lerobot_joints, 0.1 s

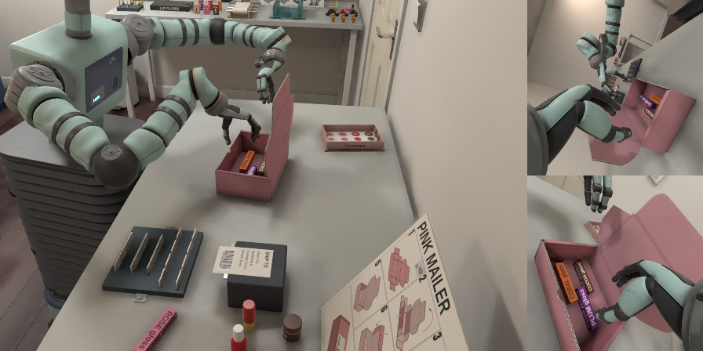R joints 75 43 -50 114 76 -97 80, 526 -28 135, 8 3 -100, 88 47 9, 55, tips 13 6 105, 18 73 105, 3 73 105. L joints 67 68 -45 92 150 -68 -64, 554 161 170, 29 -40 -87, 21 91 -34, 34, tips 13 -16 105, 18 -63 106, 4 -62 106. Torso joints 183. Base. Camera 848 -1017 726, -21 80 -56, 97 26 1
{"right_j1.pos": 75.0, "right_j2.pos": 42.7, "right_j3.pos": -50.2, "right_j4.pos": 114.4, "right_j5.pos": 76.4, "right_j6.pos": -97.2, "right_j7.pos": 80.1, "right_grip.pos": 68, "right_thumb_x.pos": 12.6, "right_thumb_y.pos": 5.7, "right_thumb_z.pos": 104.8, "right_index_x.pos": 17.6, "right_index_y.pos": 73.3, "right_index_z.pos": 105.1, "right_middle_x.pos": 3.4, "right_middle_y.pos": 73.0, "right_middle_z.pos": 105.2, "left_j1.pos": 67.3, "left_j2.pos": 67.8, "left_j3.pos": -45.4, "left_j4.pos": 92.3, "left_j5.pos": 150.2, "left_j6.pos": -67.7, "left_j7.pos": -63.8, "left_grip.pos": 42, "left_thumb_x.pos": 12.5, "left_thumb_y.pos": -15.8, "left_thumb_z.pos": 104.8, "left_index_x.pos": 17.8, "left_index_y.pos": -62.7, "left_index_z.pos": 105.6, "left_middle_x.pos": 3.6, "left_middle_y.pos": -62.3, "left_middle_z.pos": 105.8, "t1.pos": 182.8, "forward.pos": 0.0, "left.pos": 0.0, "turn_left.pos": 0.0}

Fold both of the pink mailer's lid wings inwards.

{"right_j1.pos": 68.3, "right_j2.pos": 50.6, "right_j3.pos": -43.2, "right_j4.pos": 116.8, "right_j5.pos": 77.1, "right_j6.pos": -82.0, "right_j7.pos": 54.4, "right_grip.pos": 69, "right_thumb_x.pos": 12.7, "right_thumb_y.pos": 5.2, "right_thumb_z.pos": 104.7, "right_index_x.pos": 17.5, "right_index_y.pos": 74.0, "right_index_z.pos": 105.0, "right_middle_x.pos": 3.4, "right_middle_y.pos": 73.8, "right_middle_z.pos": 105.2, "left_j1.pos": 67.4, "left_j2.pos": 67.8, "left_j3.pos": -45.4, "left_j4.pos": 92.3, "left_j5.pos": 150.2, "left_j6.pos": -67.7, "left_j7.pos": -63.7, "left_grip.pos": 43, "left_thumb_x.pos": 13.3, "left_thumb_y.pos": -14.9, "left_thumb_z.pos": 104.5, "left_index_x.pos": 17.8, "left_index_y.pos": -62.7, "left_index_z.pos": 105.6, "left_middle_x.pos": 3.6, "left_middle_y.pos": -62.3, "left_middle_z.pos": 105.8, "t1.pos": 182.9, "forward.pos": 0.0, "left.pos": 0.1, "turn_left.pos": 0.0}
